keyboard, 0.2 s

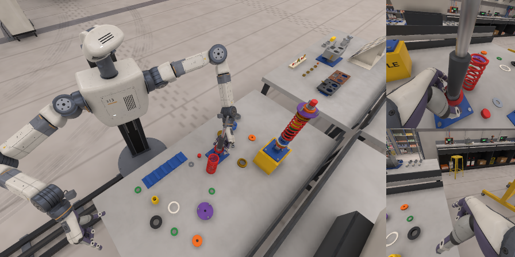R -336 792 99, 59 80 12, 19 0 -98, 72, tips 15 -12 123, 15 106 124, 6 43 74, -10 40 66, -21 39 60. L 181 906 539, -52 77 -38, -60 0 80, 45, tips 15 -6 124, 15 -88 125, 6 -43 74, -10 -40 66, -21 -39 59. Base. Camera 987, 2 80 60, 100 -3 0

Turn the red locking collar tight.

L> d1 q6
